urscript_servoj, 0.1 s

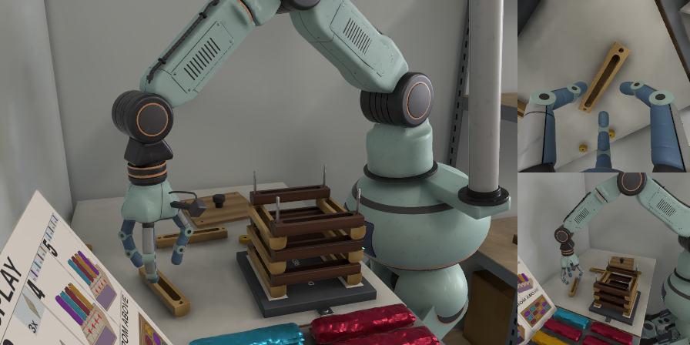R joints -19 38 85 -4 49 2, 518 183 64, -1 0 -100, 94 33 -1, 55, tips 0 -36 147, 31 18 147, -31 17 146. Torso joints 248. Base. Camera 537 885 444, -26 -92 -31, -96 27 0
servoj([-0.3264, 0.6702, 1.4812, -0.0644, 0.8496, 0.0272])
rq_move(156)
set_thumb([0.000, -0.036, 0.147])
set_index([0.031, 0.018, 0.147])
set_middle([-0.031, 0.017, 0.146])
set_torso([0.248])
set_base([0.000, 0.000, 0.0000])

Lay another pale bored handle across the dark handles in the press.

servoj([-0.3284, 0.6690, 1.4843, -0.0704, 0.8440, 0.0322])
rq_move(155)
set_index([0.031, 0.018, 0.146])
set_middle([-0.031, 0.018, 0.146])
set_base([0.000, 0.000, -0.0001])
